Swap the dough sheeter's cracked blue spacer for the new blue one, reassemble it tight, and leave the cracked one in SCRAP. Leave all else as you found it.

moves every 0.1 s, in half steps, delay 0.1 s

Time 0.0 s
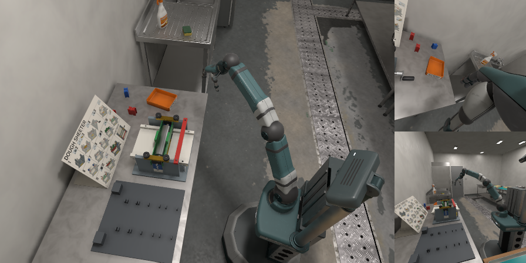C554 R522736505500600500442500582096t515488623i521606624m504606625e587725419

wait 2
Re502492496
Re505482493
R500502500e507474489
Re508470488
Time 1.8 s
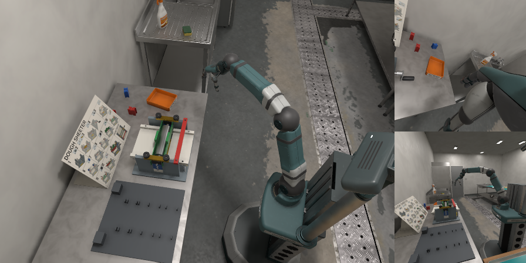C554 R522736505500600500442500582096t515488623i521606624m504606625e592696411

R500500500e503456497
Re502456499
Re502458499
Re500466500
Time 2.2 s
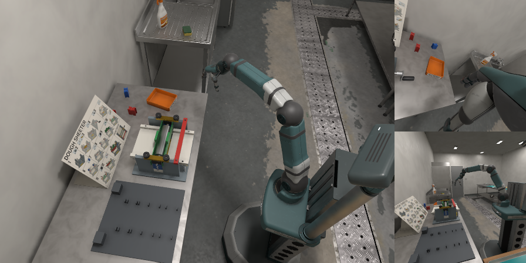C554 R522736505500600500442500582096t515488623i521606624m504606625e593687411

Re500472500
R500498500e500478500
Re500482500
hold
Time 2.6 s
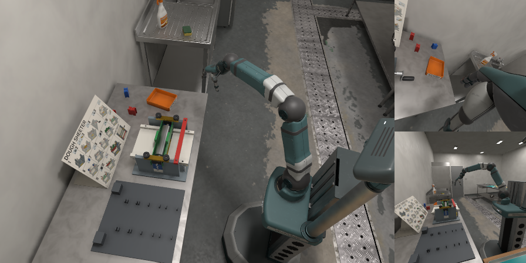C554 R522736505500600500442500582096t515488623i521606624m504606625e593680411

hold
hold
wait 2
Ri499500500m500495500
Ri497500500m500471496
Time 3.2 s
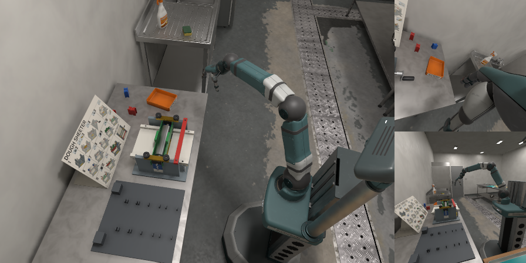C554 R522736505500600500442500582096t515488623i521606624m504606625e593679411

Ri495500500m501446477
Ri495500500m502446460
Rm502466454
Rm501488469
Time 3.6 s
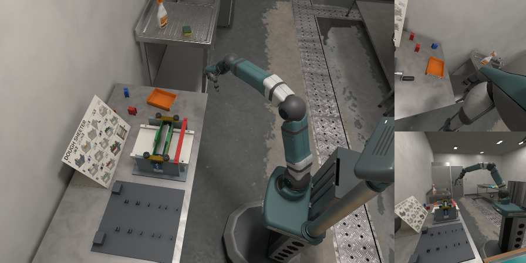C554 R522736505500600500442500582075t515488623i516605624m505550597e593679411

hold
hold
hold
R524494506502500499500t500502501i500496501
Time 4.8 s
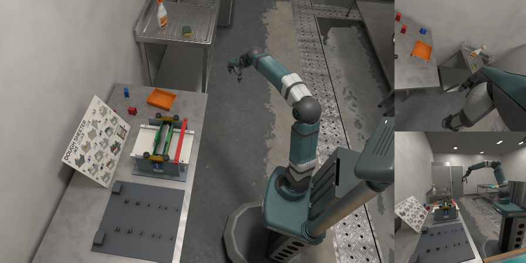C554 R556728512510599508446499584042t515505625i515579625m506544575e603675405

R612478503504504489500t499500500
R614478499505504488500t500510500i501486499m500500498
R613478495505504488500t500503500i500499500m500500499
R612478490504506489500
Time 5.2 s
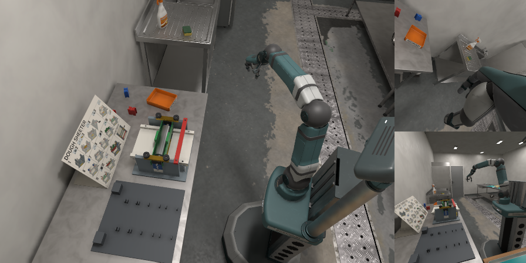C554 R579723512519598511448500586031t515512625i516572625m506544574e609673399

R612478485503506487500t500502500m500500501
R611480478503504487500
R610480473503504485500
R609482469501506486500
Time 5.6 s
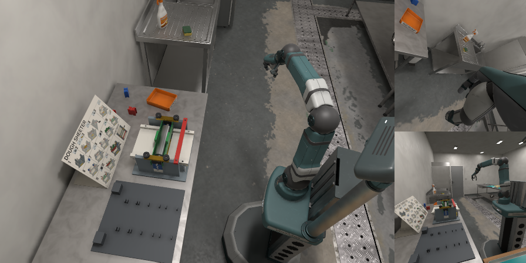C554 R602719508528595512452502588030t515516625i516577625m506544574e613671391

R607482466501506486500
R603484461501506486500
R598484458501504486500
R579486463500504487500
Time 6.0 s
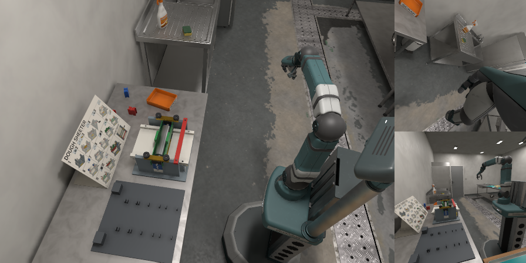C554 R623715501537592513456506590030t515516625i516577625m506544574e615670383

R558490473498504491500
R534496487499502496500
hold
R504500499
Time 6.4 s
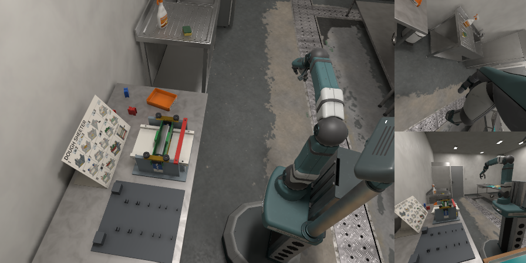C554 R632713496542590512458508590030t515516625i516577625m506544574e615670378

hold
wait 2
B503500500
B513500500
B527500500
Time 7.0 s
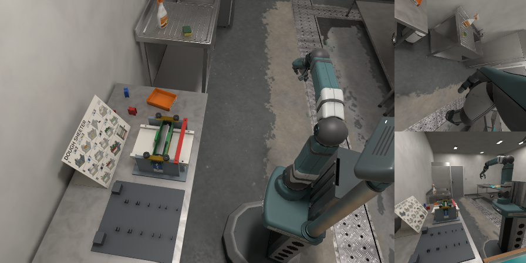C554 R633713496542590512458508590030t515516625i516577625m506544574e614670378

B542500500
B552500500
B559500500
B562500500
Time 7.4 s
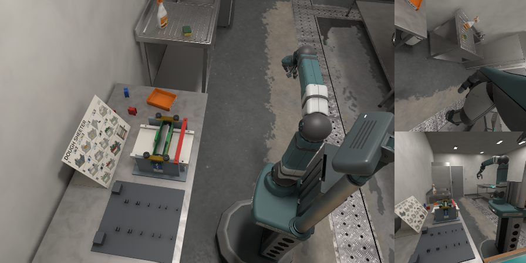C554 R618713501542590512458508590030t515516625i516577625m506544574e600670383

B562500500
B558500501
B550500501
B538500500
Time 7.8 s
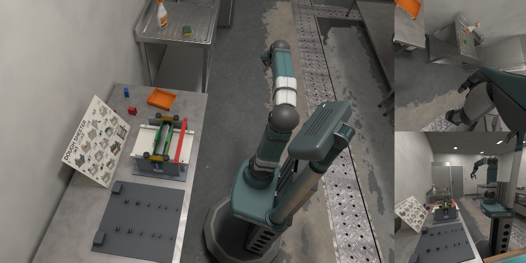C554 R593714510542590512458508590030t515516625i516577625m506544574e576670392

B525500500
hold
B502500503
B499500509
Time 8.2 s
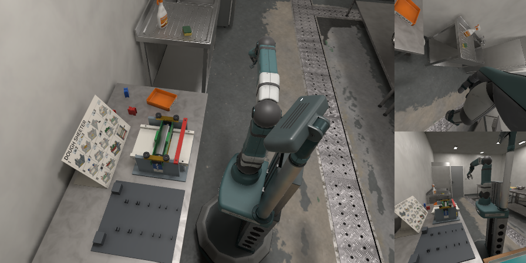C554 R582714514542590512458508590030t515516625i516577625m506544574e565670396

B500500516
B500500523
B500500529
B500500535
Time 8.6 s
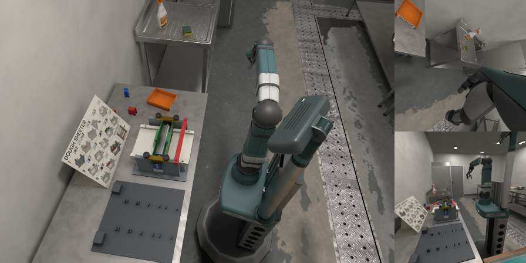C554 R579714514542590513455508589030t515516625i516577625m506544574e565670395

B500500541
R497500499 B500500546
B500500552
B500500557
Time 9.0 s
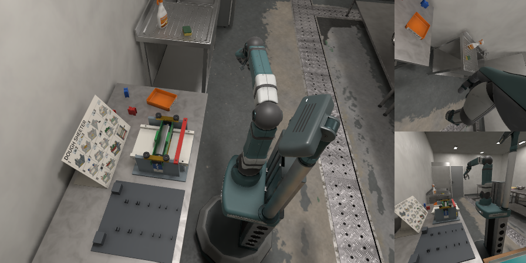C554 R564714513540590518444508583030t515516625i516577625m506544574e565670394

R498500501 B500500563
B500500567
B500500571
B500500574
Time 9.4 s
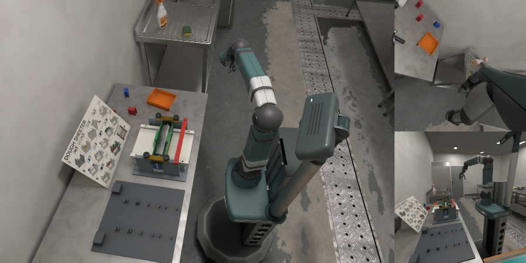C554 R542714509536590525430508571030t515516625i516577625m506544574e565670391

B500500577
B500500580
B500500584
B500500586
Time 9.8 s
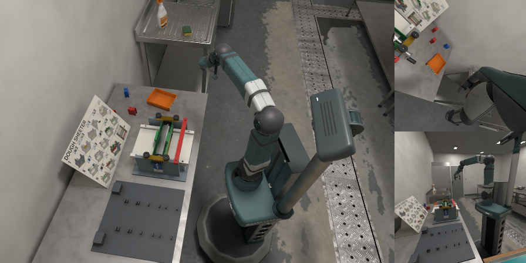C554 R517714497529590532416508554030t515516625i516577625m506544574e565670388

B500500587
B500500587
B500500588
B500500589
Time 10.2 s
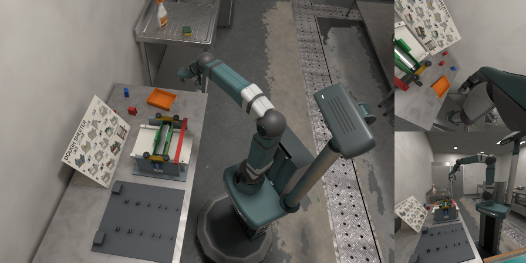C554 R493713478520590539405508531030t515516625i516577625m506544574e567670384

B500500588
B500500587
B500500586
B500500584
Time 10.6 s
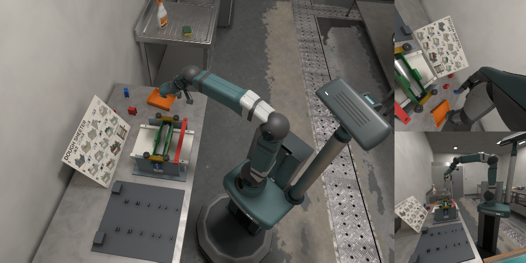C554 R476713457511590542401508509030t515516625i516577625m506544574e569670382

B500500581
B500500578
B500500574
B500500571
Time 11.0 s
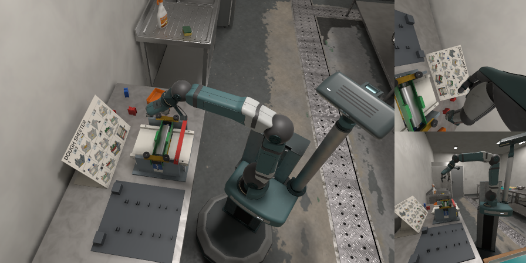C554 R462713427499590544402508482030t515516625i516577625m506544574e572670379

B500500566
B500500563
B500500558
B500500552
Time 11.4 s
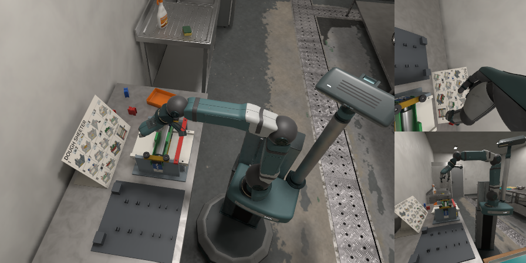C554 R458713403491590543407508463030t515516625i516577625m506544574e575670378

B500500546
R500500500 B500500540
B500500534
B500500529
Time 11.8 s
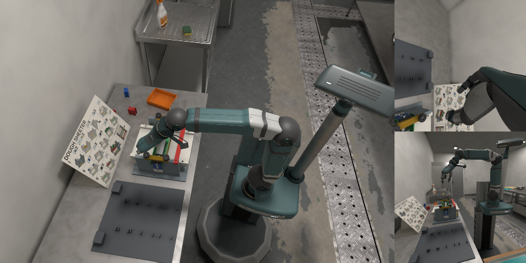C554 R457713388485590541413508452030t515516625i516577625m506544574e577670378

R500500500 B500500522
B500500516
R499500503 B500500509
B499500503
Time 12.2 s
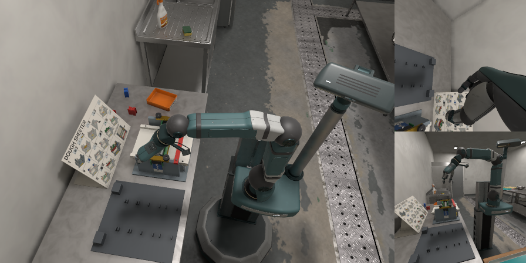C554 R458713378482590540417508445030t515516625i516577625m506544574e578670378

B494500500
B486500499
B476500499
B467500500
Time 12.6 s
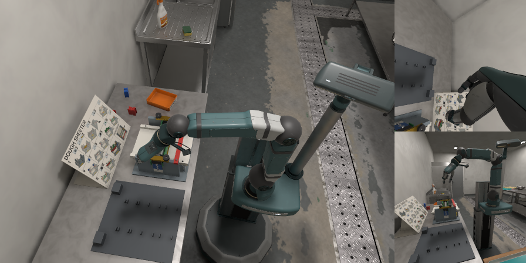C554 R458714379482590540417508444030t515516625i516577625m506544574e578670380

B459500500
B452500500
B446500500
B441500500
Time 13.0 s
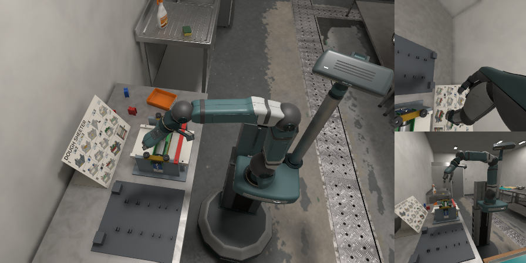C554 R461714393482590540417508444030t515516625i516577625m506544574e581670396

B436500500
B432500500
B429500501
B427500501
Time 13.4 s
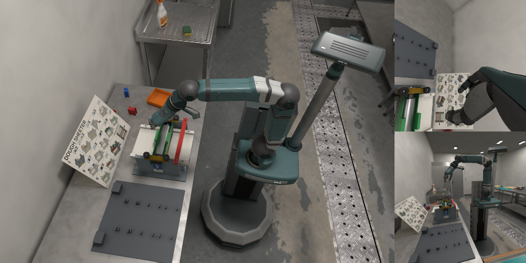C554 R466714418482590540417508444030t515516625i516577625m506544574e586670422

B427500500
B427500500
B429500500
B432500500
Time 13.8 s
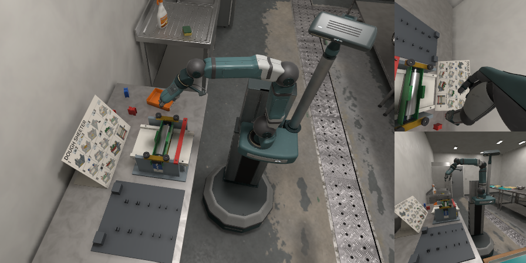C554 R473714452482590540417508444030t515516625i516577625m506544574e592670452

B436500500
B441500500
B448500500
B455500500
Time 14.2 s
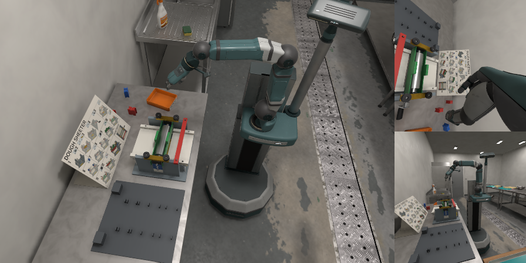C554 R478713479482590540417508444030t515516625i516577625m506544574e598670479

B462500501
B469500501
B478500500
B487500500
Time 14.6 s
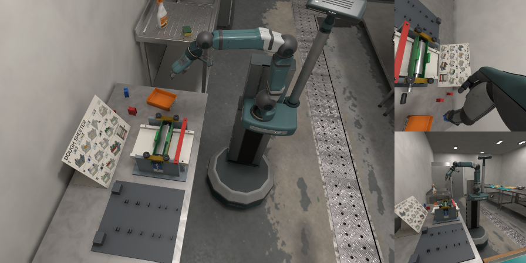C554 R481713495482590540418508444030t515516625i516577625m506544574e601670495

R500500496
hold
hold
hold
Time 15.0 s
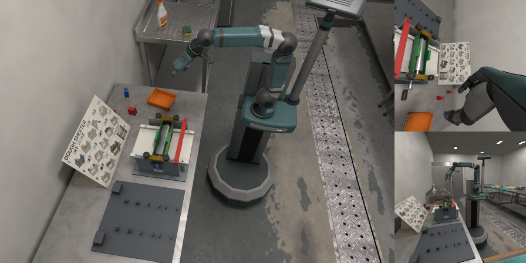C554 R482713498482590540418508444030t515516625i516577625m506544574e602670499

hold
hold
hold
E496500
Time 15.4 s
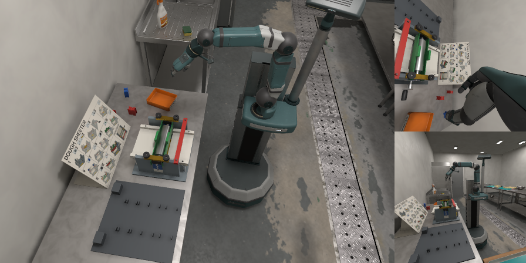C554 R482713498482590540418508444030t515516625i516577625m506544574e602670499

E476501
E444502
E412503
E392503
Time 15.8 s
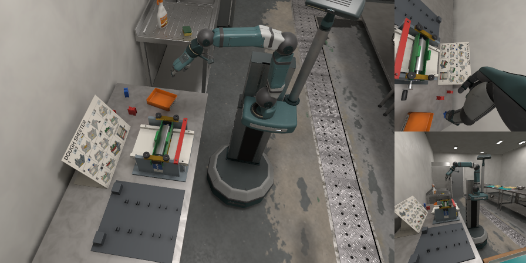C554 R482713498482590540418508444030t515516625i516577625m506544574e602670499

E392503
E412502
E445501
hold
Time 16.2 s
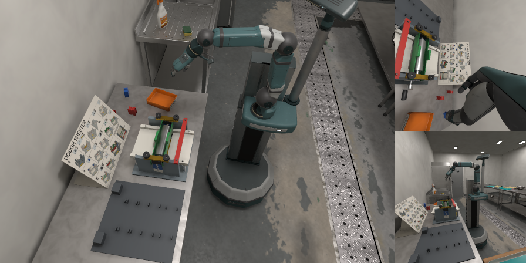C554 R482713498482590540418508444030t515516625i516577625m506544574e602670499

hold
hold
hold
hold
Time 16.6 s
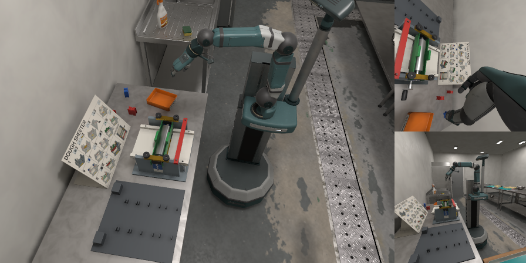C554 R482713498482590540418508444030t515516625i516577625m506544574e601670499

hold
R486510492494506499500
R472520485487512499500
R454532475482518496500
R443538470477524496500
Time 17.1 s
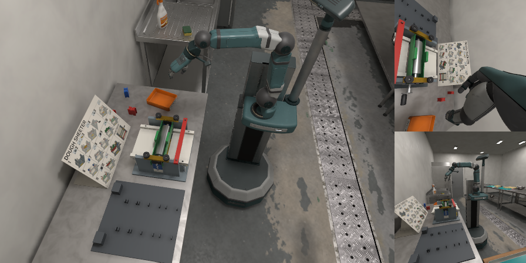C554 R478716495485592535414506449030t515516625i516577625m506544574e599670498

R441544466475526497500
R441546464475528497500
R441554464476528495500
R442566467476526495500
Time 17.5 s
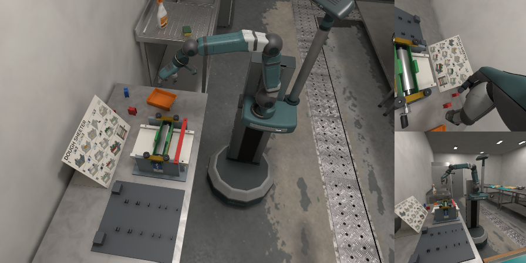C554 R466726488494598520406501466030t515516625i516577625m506544574e585671497

R448578470479524497500
R455590473481522498500
R466598478486516498500
R474602484489512499500
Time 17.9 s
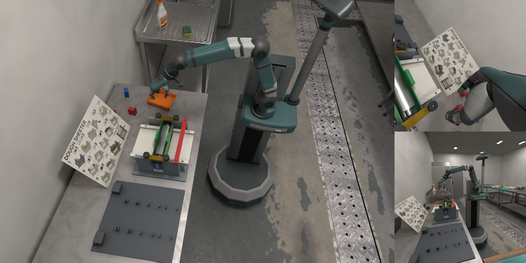C554 R456743482499600506402500482030t515516625i516577625m506544574e572675496

R483602490494508499500
R492596494496506500500
R497578497
R500554500
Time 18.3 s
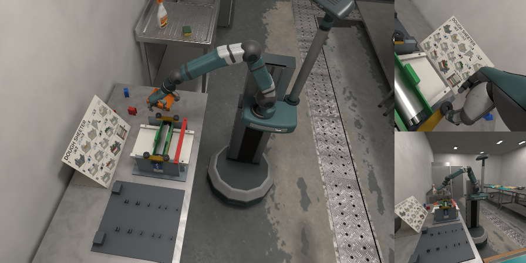C554 R453764479500600502401500488030t515516625i516577625m506544574e563679495

R502528501
hold
R500500500
hold
R500502500
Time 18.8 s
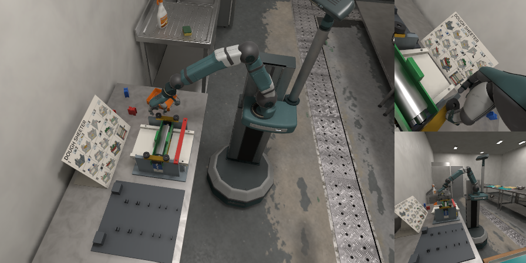C554 R453769479500600502401500487030t515516625i516577625m506544574e561680494

R498514499
R498530499
R498536499
R496534500
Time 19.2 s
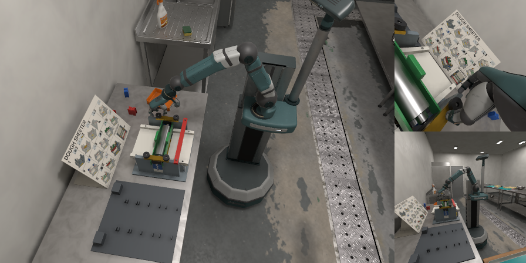C554 R452772479500600502401500487030t515516625i516577625m506544574e559681494

R480520500
R466506502
R468502518500504500500
R480500535500506500500
